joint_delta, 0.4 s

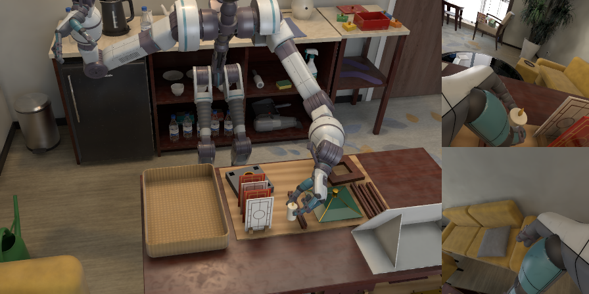R joints 9 59 85 129 71 -108 100, 394 -653 1257, 75 33 -58, 18 -94 -29, 119, tips 21 -14 152, 30 130 154, 6 130 155. L joints 78 23 -33 68 63 -44 40, 999 92 872, 13 -79 -60, -99 -17 0, 15, tips 21 -33 153, 23 -83 154, 9 -54 82. Torso joints 403. Base. Camera 2075 -375 2015, -78 14 -61, 17 99 1

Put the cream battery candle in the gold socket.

R500500501500500500500500t500500500 L506503502510495489512485t501485496i502515496m500498497
